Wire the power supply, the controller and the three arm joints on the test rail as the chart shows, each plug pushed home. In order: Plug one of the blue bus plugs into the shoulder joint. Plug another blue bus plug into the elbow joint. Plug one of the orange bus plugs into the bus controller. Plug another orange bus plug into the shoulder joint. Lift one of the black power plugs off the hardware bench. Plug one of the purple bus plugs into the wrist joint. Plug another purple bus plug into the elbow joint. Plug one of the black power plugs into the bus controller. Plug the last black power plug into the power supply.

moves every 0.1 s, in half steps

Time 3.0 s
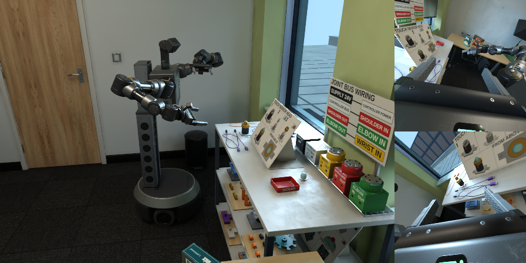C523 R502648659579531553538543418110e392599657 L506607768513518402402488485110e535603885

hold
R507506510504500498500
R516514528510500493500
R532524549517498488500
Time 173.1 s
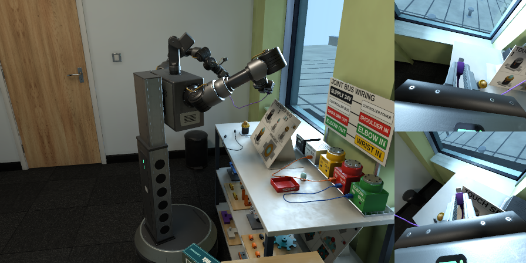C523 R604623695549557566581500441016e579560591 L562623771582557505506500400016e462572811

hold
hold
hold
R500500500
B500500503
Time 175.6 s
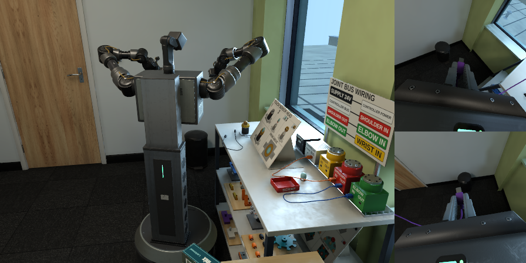C523 R524623797481557580597500523016e586560716 L439623815548557566581500441016e342571760

B500500565
B500500560
B500500554
L503500501 B500500547
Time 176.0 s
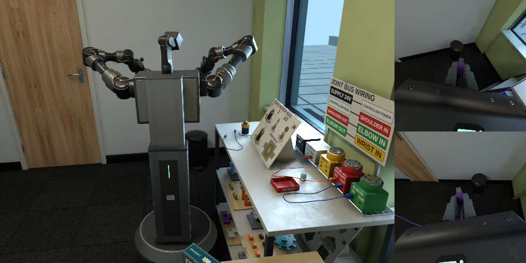C523 R494623809465557574590500543016e574559739 L406623808533557575591500460016e325571738

B500500540
B500500533
R504500498 B500500525
L502498499 B500500515
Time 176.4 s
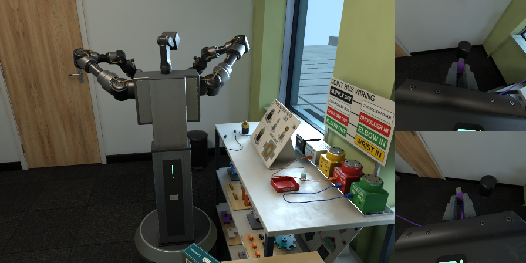C523 R478623813457557570585500552016e565560751 L391623802525557578595500469016e318572724

R504500500 L504498500500502500500 B500500508
R504500500
R503500501498500501500
hold
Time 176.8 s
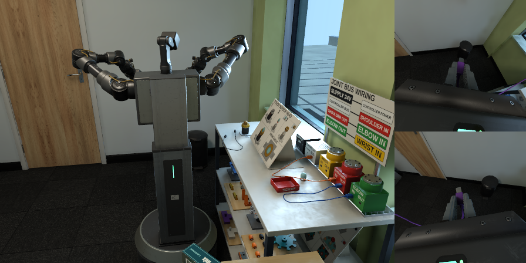C523 R477623813456557569584500554016e564560753 L390623801525557578595500470016e317572722

R499498498
hold
hold
hold
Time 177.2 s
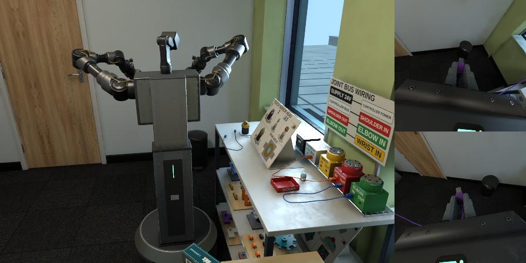C523 R476623813456557569584500554016e564560753 L390623801525557578595500470016e317572722

B499500500
B495500500
B487500500
B478500500
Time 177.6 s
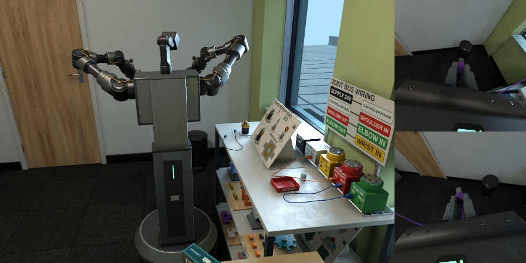C523 R477623811456558569584501554016e565560750 L390623800525558578595500470016e317572720

B469500499
B462500499
B456500499
B449500499
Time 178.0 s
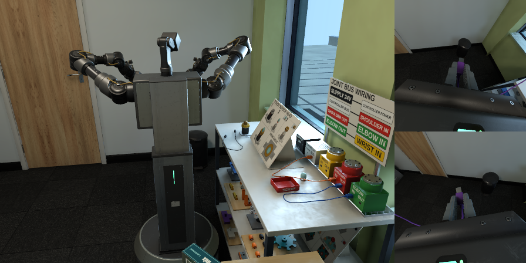C523 R479623794456558569585500553016e567560734 L393623783525557578595500470016e319572704

B443500498
B438500498
B436500498
B432500499
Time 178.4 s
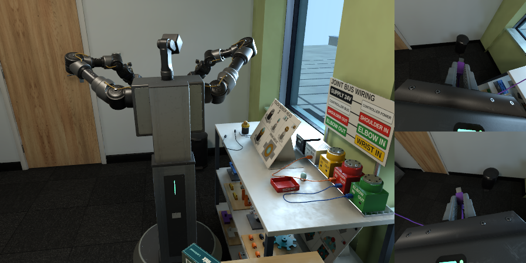C523 R483623772456558569585500553016e571560707 L396623761525557578595500469016e323572679

B430500498
B431500498
B432500498
B431500499
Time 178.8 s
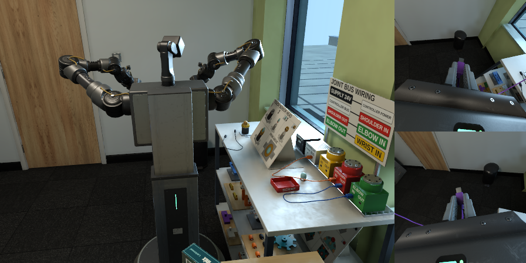C523 R488623737457557570585500553016e575560676 L401623727526557578595500469016e327572649

B435500498
B438500498
B443500499
B449500499
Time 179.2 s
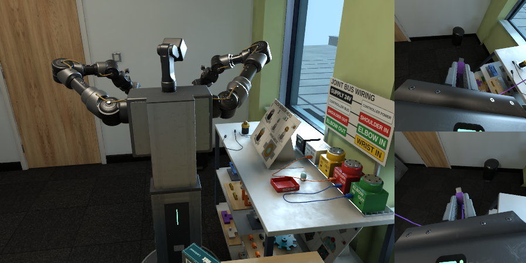C523 R492622710457557570585500552016e578560649 L405622700526557578595500468016e330572622

B455500499
B462500499
B469500499
B477500499
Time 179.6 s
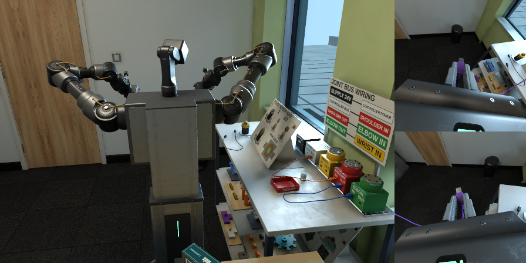C523 R494622692457557570585500552016e580560631 L407622683526557578595500468016e333572606

B486500500
B493500500
B499500497
B501500491
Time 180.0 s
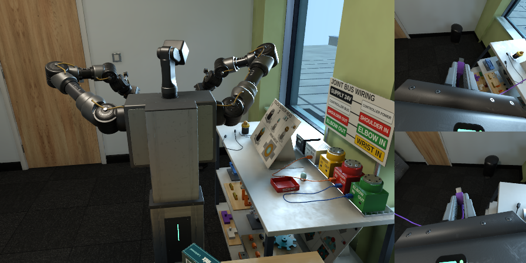C523 R495622689457557570586500552016e581560627 L408622679526557578595500468016e333572602

B500500483
B500500475
R505498496 B500500467
L504498500 B500500460
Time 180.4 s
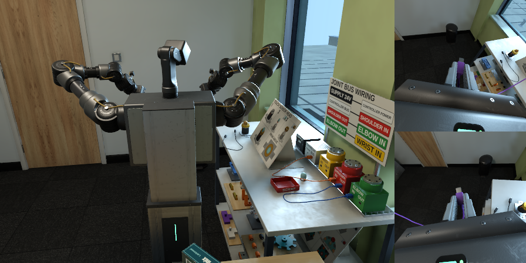C523 R506623687463557573589500545016e587560618 L418623683532557575592500461016e338572612

B500500454
B500500448
B500500442
B500500438
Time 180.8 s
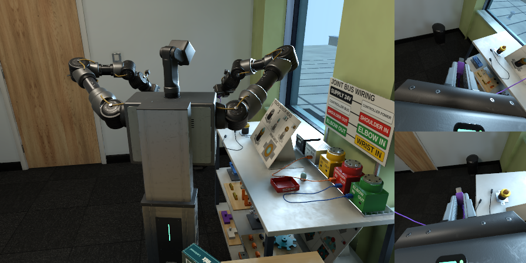C523 R529623679475558578595500531016e599560599 L442623690543557570585500447016e352572632

R503498497 B500500433
L502500499 B500500428
R502500499 B500500424
B500500422
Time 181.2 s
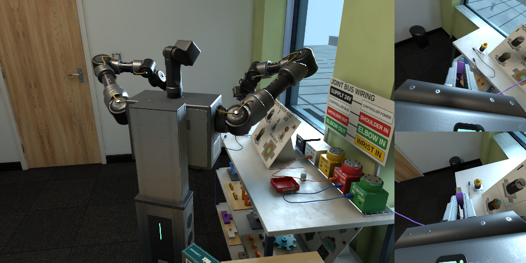C523 R558623663492558581600500509016e609560569 L476623692557557558571500430016e375572655

B500500420
B500500417
B500500418
B500500417
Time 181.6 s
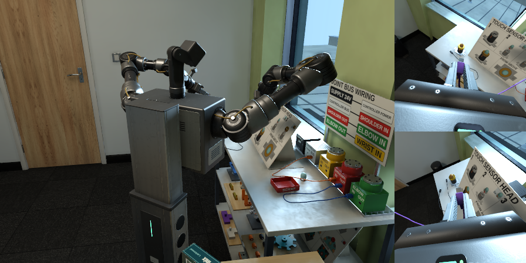C523 R586623637512557581599500485016e613560533 L514623685570557543552500415016e407572674

B500500417
B500500418
B500500421
B500500424
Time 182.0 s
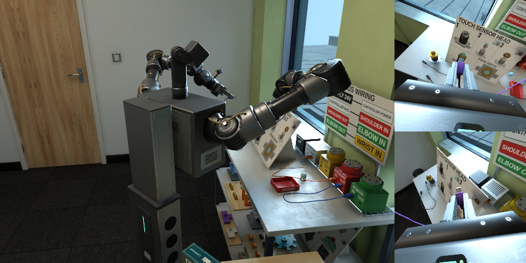C523 R607623605532557575592501461016e607560498 L549623670578557524529500404016e442572685

B500500426
B500500431
B500500435
B500500440
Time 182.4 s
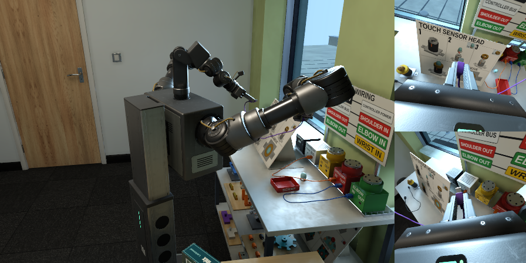C523 R617623577545557568583500444016e596560470 L572623652581557509511500401016e474572687

B500500445
B500500453
B500500458
R499498503 B500500465
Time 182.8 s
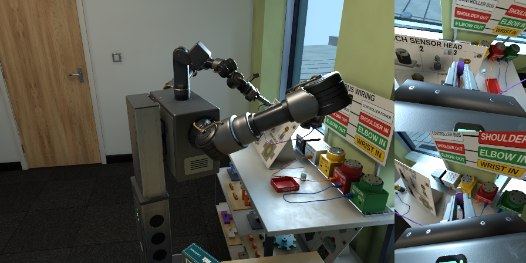C523 R622623551557557559572501431016e584560451 L591623632582557495493500400016e497572685

L497500503 B500500472
R499500503 B500500480
B500500488
R500500504 B500500494
